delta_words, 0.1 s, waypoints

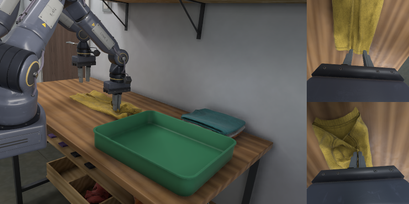R -135 358 1015, 0 100 0, -76 0 -65, 4. L -327 290 1203, 1 100 0, -61 0 -79, 30. Base. Camera 392, 3 30 95, 100 -8 0

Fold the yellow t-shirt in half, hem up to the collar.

R left 2 up 6 away 2 tipaway 1 cw 4 tipright 2 close 2 L down 1 B500500500
